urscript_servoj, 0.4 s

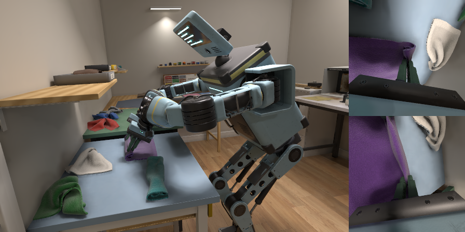R joints 109 31 -86 101 -134 65 -18, 626 -76 796, 58 21 -79, 80 1 59, 8. L joints 118 28 -96 100 52 -69 -10, 617 75 796, 55 -10 -83, 84 0 55, 5. Torso joints 310. Base. Camera 566 949 1162, -17 -95 -25, -98 19 -5
servoj([1.9049, 0.5424, -1.5004, 1.7637, -2.3312, 1.1417, -0.3069]) # right
rq_move(237) # right
servoj([2.0563, 0.4812, -1.6675, 1.7506, 0.9017, -1.2085, -0.1796]) # left
rq_move(244) # left
set_torso([0.310])
set_base([0.000, 0.000, 0.0000])

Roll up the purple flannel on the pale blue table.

servoj([1.8707, 0.5639, -1.5163, 1.8356, -2.4583, 1.1417, -0.2347]) # right
rq_move(240) # right
servoj([2.0185, 0.5076, -1.7051, 1.8744, 0.6907, -1.2379, -0.0417]) # left
rq_move(255) # left
set_base([0.000, 0.000, -0.0001])
